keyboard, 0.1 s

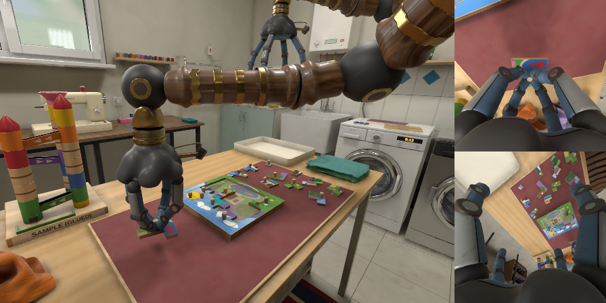R 184 -52 904, 0 100 0, -54 0 -84, 195, tips 0 -110 179, 109 0 179, 0 109 179, -109 0 179. L -150 297 417, -1 100 0, 96 1 -27, 7, tips 0 12 178, 14 0 178, 0 -14 179, -13 0 179. Camera 388, 1 30 95, 100 -3 0

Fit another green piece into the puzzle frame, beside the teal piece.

L> d14 w25 q1 x7
